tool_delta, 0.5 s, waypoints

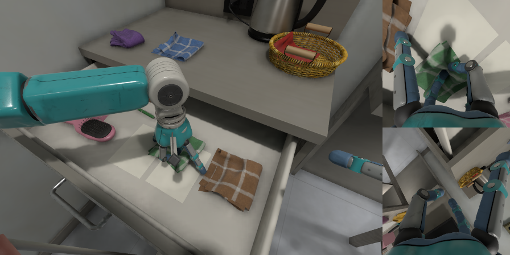R 251 174 84, 24 61 75, 18 -79 58, 16, tips 0 -15 123, 96 0 109, 0 15 123, -96 0 108. L -38 400 262, 2 100 -1, -62 0 -78, 1, tips 0 13 120, 85 0 118, 0 -1 118, -78 0 121. Base. Head 31 49. Camera 411, 0 75 66, 100 0 0

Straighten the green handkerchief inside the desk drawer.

R500500500500500500499t500500500i501500499m500500499r500500500 L500497483499501500499t500497499i500500500m500503498r501500501 B500500500 E499499
